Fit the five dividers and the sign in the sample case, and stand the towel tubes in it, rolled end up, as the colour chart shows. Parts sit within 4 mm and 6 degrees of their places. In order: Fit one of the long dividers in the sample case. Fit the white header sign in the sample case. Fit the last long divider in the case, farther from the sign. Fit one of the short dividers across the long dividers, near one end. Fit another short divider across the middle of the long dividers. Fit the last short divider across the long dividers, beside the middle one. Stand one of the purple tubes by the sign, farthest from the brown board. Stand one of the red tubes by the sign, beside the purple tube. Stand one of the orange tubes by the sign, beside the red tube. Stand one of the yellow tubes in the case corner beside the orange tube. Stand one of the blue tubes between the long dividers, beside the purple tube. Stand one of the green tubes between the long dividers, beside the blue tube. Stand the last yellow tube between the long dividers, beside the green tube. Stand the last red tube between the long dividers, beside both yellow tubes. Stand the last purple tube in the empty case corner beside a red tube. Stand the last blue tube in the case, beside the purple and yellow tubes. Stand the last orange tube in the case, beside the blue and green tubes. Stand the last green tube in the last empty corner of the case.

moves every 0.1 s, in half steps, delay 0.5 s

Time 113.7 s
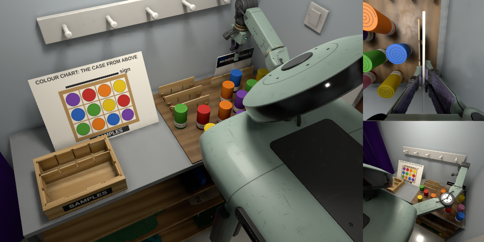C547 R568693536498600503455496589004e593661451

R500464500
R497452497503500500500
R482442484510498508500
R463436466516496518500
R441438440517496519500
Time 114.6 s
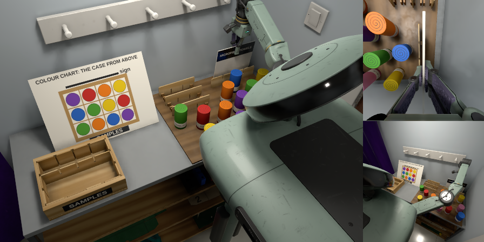C547 R566683534496600506455492589003e592656450

R394484413496494498500
R391488412494494497500
R392494417493494495500
R391496418492494494500
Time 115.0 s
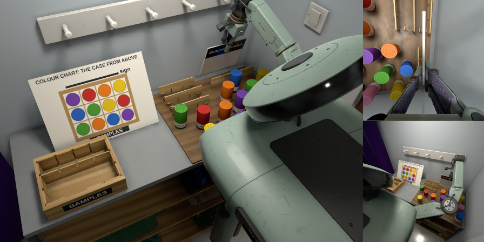C547 R550671519485597518453477585004e604654441

R391496418492496494500
R389498419492498494500
R388500421492500494500
R388502426493502495500
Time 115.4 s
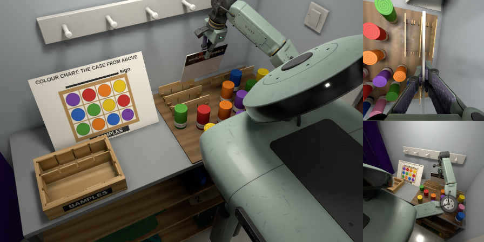C547 R528668500485598516449478583004e601650442

R388502426493502495500e402496529
R388504426494502497500e394502529
R387506429497502497500e395490512
R385504426497504497500e383500511
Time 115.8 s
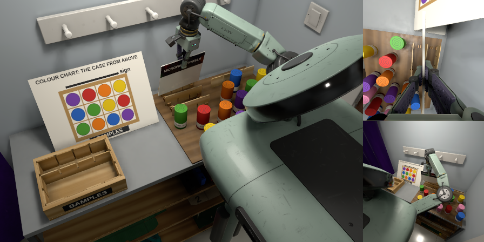C547 R504667482490599511446486583004e587643446

R386504428497504497500e382510507
R385506429496504498500
R383506428497504500500
R385506426500504500500
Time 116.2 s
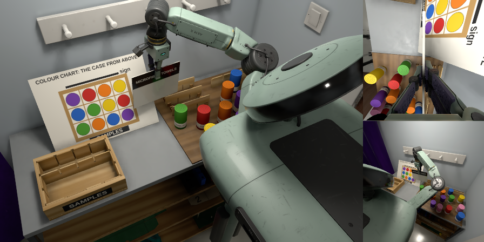C547 R479668466495600506447492584004e566640451

R385508426500502500500
R386508428499502501500
R387510429499504501500
R387512429
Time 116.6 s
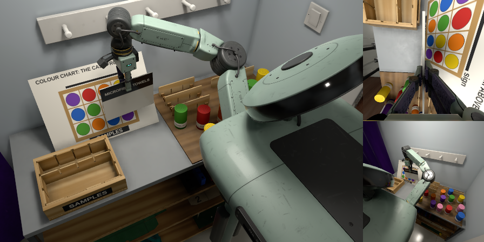C547 R454669450498600503449496586004e539639452

R398512435500504503500
R426512451500504503500
R455510471499504501500
R479506489
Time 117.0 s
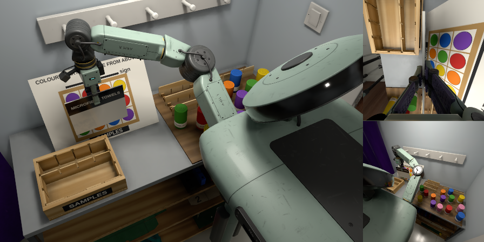C547 R429671434500600502451498587003e514639442

R494502500
hold
hold
hold
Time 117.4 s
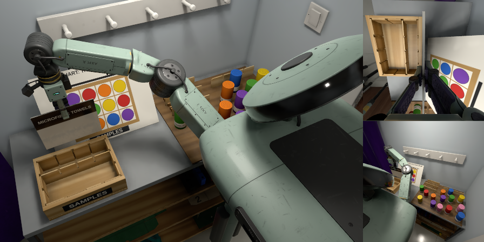C547 R408673419500600501454499589004e492642428

hold
hold
R503508500499500501500
R503516500496500504500
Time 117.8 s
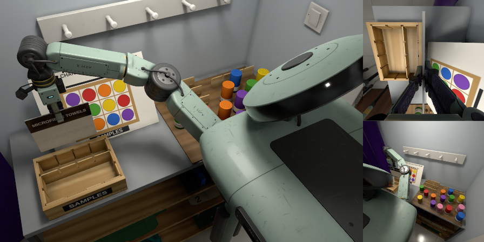C547 R405674418500600501455499589004e490643425

R503520503497500506500
R504518502497500506500
R503518497
R503518494
hold
R501502499
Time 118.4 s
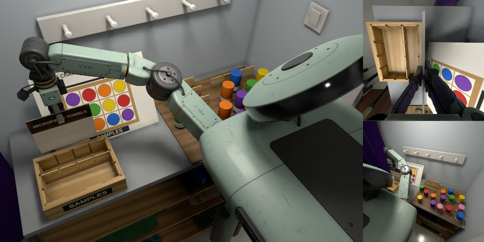C547 R405676418498600499455500589004e491644428

hold
hold
hold
R500504500
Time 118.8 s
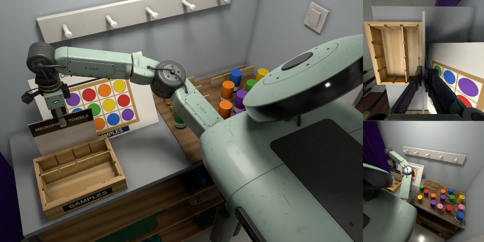C547 R406680417496600498455500589004e494646432

R500510500
R500512500
R501510501
R504506502
R506504503
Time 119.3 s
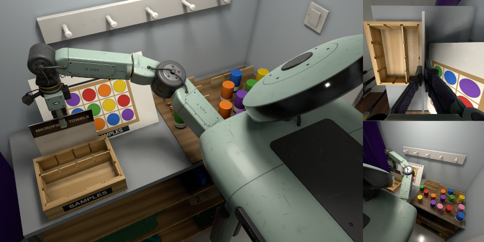C547 R406680417496600498455500589004e494646432

R501504501500500497500
R496508498502500496500
R494510497503500494500
R496510498503500494500
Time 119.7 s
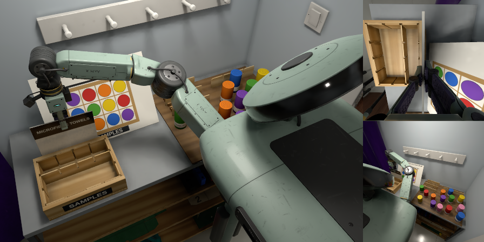C547 R406683417496600498455500589004e494647433

R496506498502500496500
hold
hold
hold
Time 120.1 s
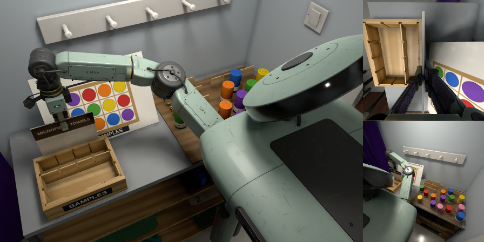C547 R406684417498600499455500589004e494647433

R500510500
R500520500
R499526501
R499526501
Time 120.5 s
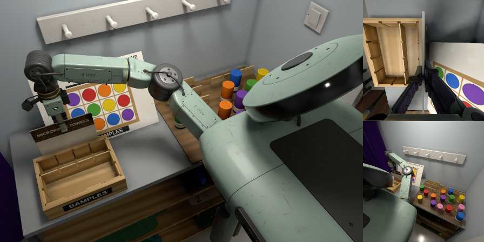C547 R405685417500600500455500589004e492648431

R500522500
R500514500
R500506500
hold
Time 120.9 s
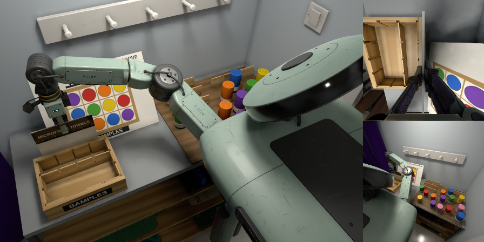C547 R405688417500600500455500589004e492649432

hold
R500502500500500500510
R500502500500500500508
hold
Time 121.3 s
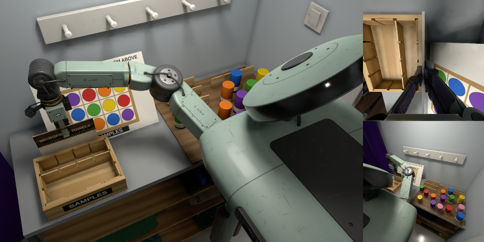C547 R405692417500600500455500589004e492651433

hold
R500494500
R500482500
R500464500
R500446500
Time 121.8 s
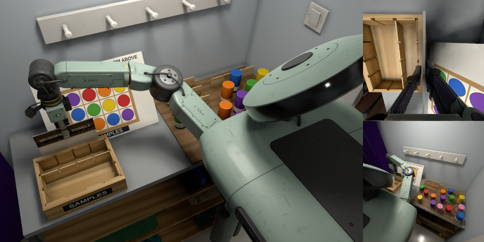C547 R405693417500600500455500589013e492651433

R518440511
R549448531
R580464552
R600474566501500501500
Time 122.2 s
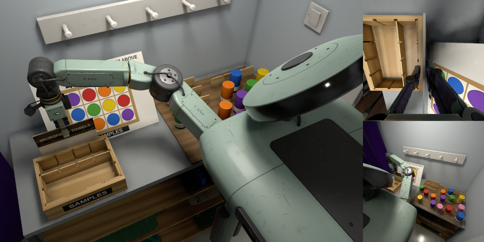C547 R405690417500600500455500589014e492650433

R610484571
R615492574
R618500574500498500500
R617504572
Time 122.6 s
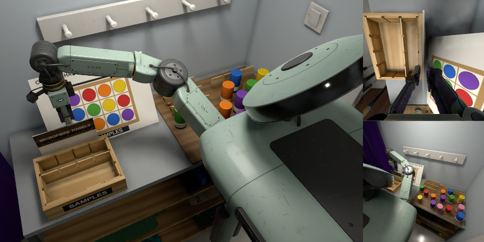C547 R412678422500600500455500589014e496645433

R617506572500500500500
R614508572501500501500
R614510572
R617512572501500501500
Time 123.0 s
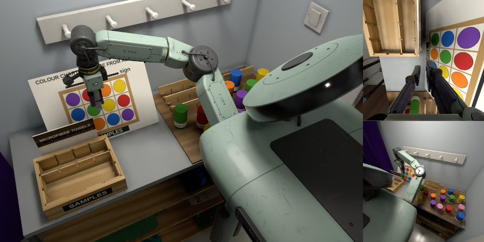C547 R436675437498600501455498589014e520641447

R613512571500500503500
R615512574500500503500
R617512575501500501500
R613512571503500503500
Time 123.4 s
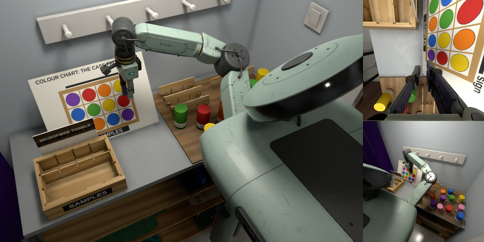C547 R462677453496600502454496589014e546643454

R614512572503500503500
R613512571503500503500e587510462
R611512572503500503500e577500457
R612512574503500503500
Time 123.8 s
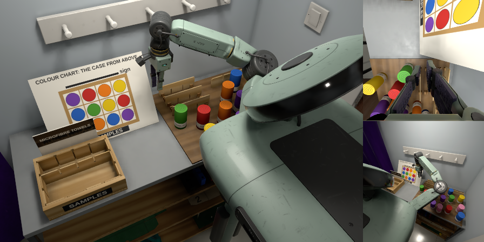C547 R487679469493600503454494589014e572650455

R614514575503500503500e558508463
R612516576e550500463
R609512576501500501500e534510478
R607516579e522516488
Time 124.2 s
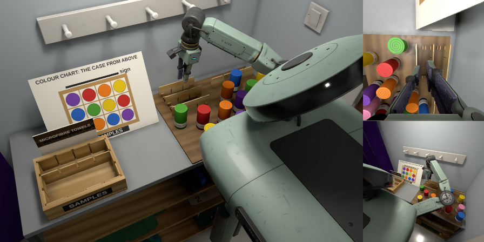C547 R511682484490599505454491589014e592655450

R605520583
R598520587500502494500
R588522588498502491500
R572524589496502487500
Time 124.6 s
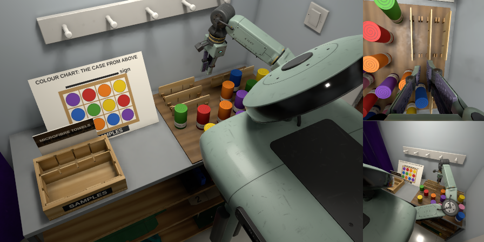C547 R536685501487599506454489588014e606657442

R549524572497502484500
R526524549495500483500
R511520527496500487500
hold
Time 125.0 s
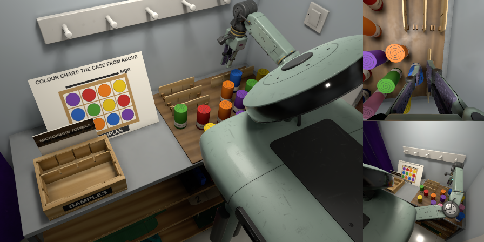C547 R559689519488599505455491589014e607660441

hold
hold
hold
R499500501
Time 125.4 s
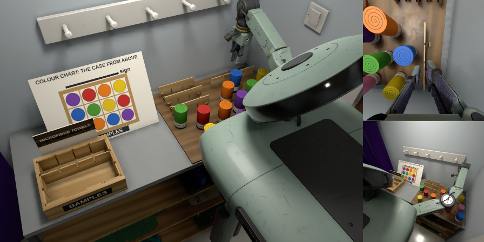C547 R569694532498600500455499589014e596660450

hold
hold
R499514501
R500530503
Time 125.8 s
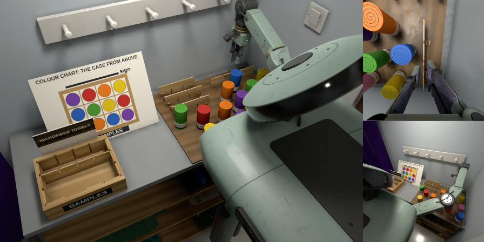C547 R569695533500600500455500589014e594660451

R501552501
R500564500
R500560500
R500546500
R500538500
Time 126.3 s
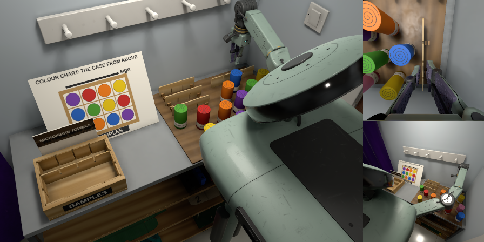C547 R569697533500600500455500589014e595661451

R500538500
R500534500
R500528500
R500516500
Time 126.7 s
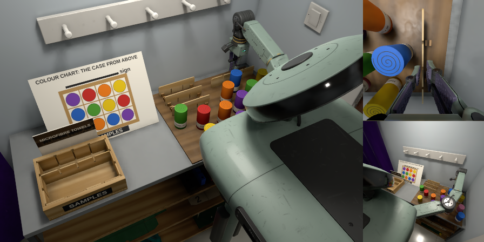C547 R569709534500600500455500589014e598667450

hold
hold
R500498500500500500486
hold
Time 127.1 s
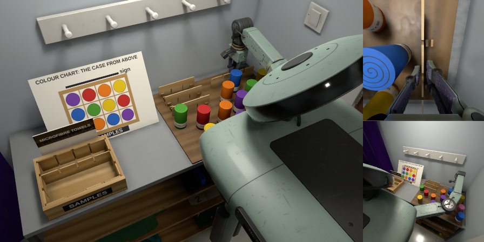C547 R569717534500600500455500589014e600671450

hold
hold
hold
hold
hold
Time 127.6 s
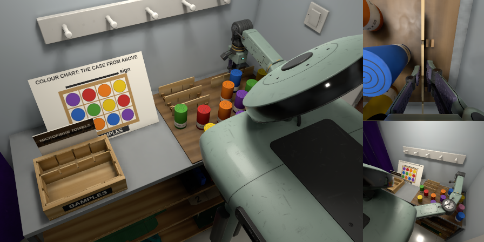C547 R569718534500600500455500589013e600672450

R500490500
R500478500
R499464499
R494454500
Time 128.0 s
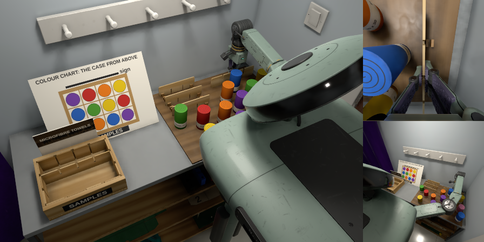C547 R569718534500600500455500589004e600672450

R480442499504498507500
R462430497510496518500
R447428475514496522500
R435430449514494522500
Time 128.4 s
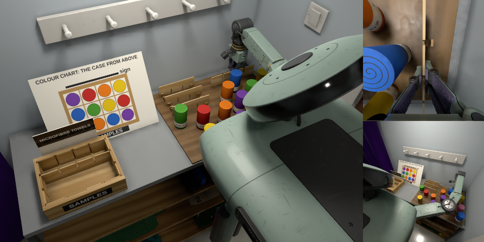C547 R569716534500600500455500589004e600671450

R427440426512492519500
R419448414509492513500
R413458406505494506500
R411470405501494501500
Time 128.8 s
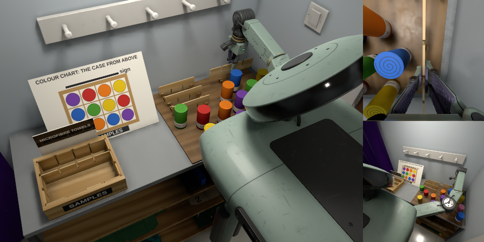C547 R564704533494600504454494588004e599666449

R408480405499496499500
R406488402496500496500
R406494399493502493500
R406500399493504493500
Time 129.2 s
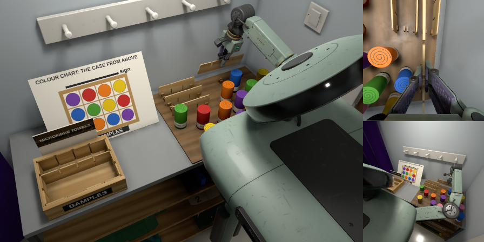C547 R549690518480597514451478584004e609663441

R407502400493504493500
R406504399492504491500
R404506400493504493500
R407508403493504493500e423492540
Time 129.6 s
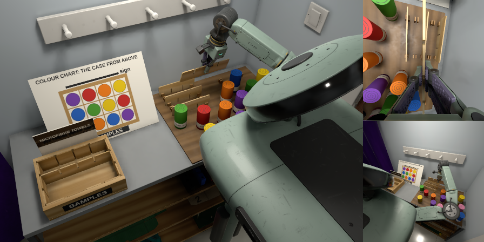C547 R529685497482597514449478583004e608658440

R406510402492502494500e413498544
R406512402495502494500e403498542
R406510402496504496500e393500537
R406510405496502496500e388494526
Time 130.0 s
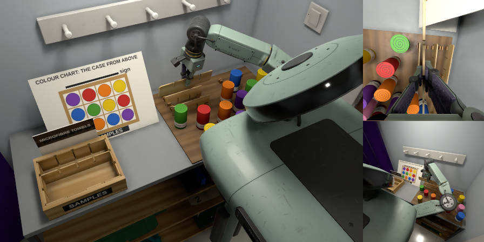C547 R508685475489599511450485586004e598649443

R407514406496502496500e380504522
R407514403497502497500e378500511
R407516406496502498500e380502501
R406516405e370516496
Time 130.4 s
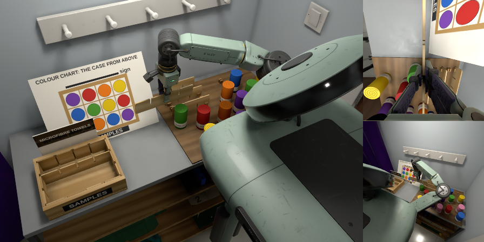C547 R488687454495600507452491587004e579647452

R406518405497500500500e373514485
R404520403497500500500
R404520403
R406520407499500501500
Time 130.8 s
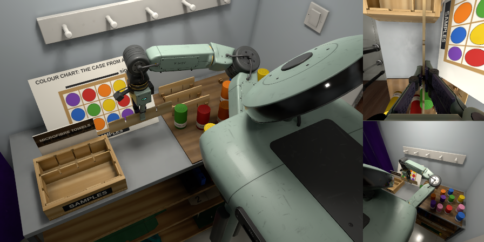C547 R467690433499600505453495588004e553646456

R405522408497500503500
R414520414
R435516434498502504500
R458512460
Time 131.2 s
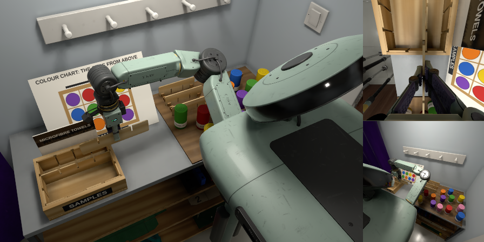C547 R447694411501600502454498589004e525647452

R479506486
hold
hold
hold
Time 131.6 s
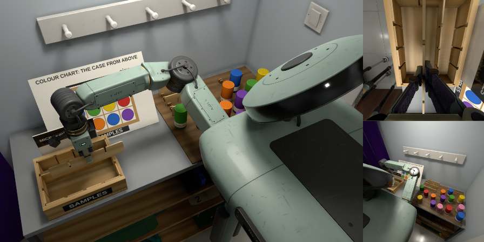C547 R427698391501600501454499589004e501648440

hold
R500500500
hold
hold
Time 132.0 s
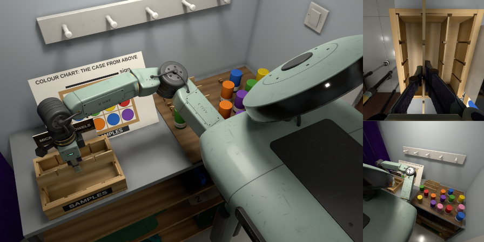C547 R421700386500600501455499589004e496649436

R500502500
R500508500
R501510499
R501512499
R500512500
R500512500
R500510500
R500510500
